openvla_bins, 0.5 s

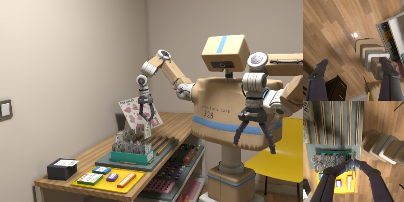R -19 108 1675, 14 97 21, 92 -5 -39, 0, tips 0 -6 144, 0 5 146. L 375 164 1042, 5 98 18, -64 -11 76, 126, tips 0 75 146, 0 -74 147. Base. Camera 659, -5 -98 -18

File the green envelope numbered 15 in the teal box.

118 158 103 113 127 135 0 128 128 128 128 128 128 128 128 128 128 128 128 255 128 128 128 128 128 128 128 128 128
